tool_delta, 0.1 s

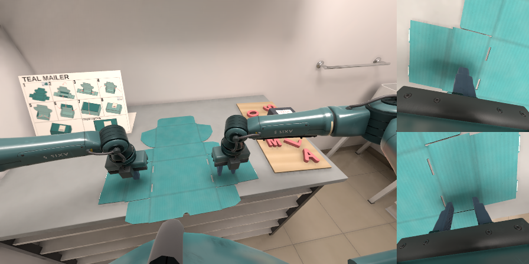R 102 477 328, -1 100 4, 99 0 17, 41. L -222 479 310, -4 99 14, 99 1 17, 0. Base. Head -9 41. Camera 1360, 0 66 75, 100 0 0

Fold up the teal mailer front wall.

R533466501500504500530 L455518496500507500501 B500500500
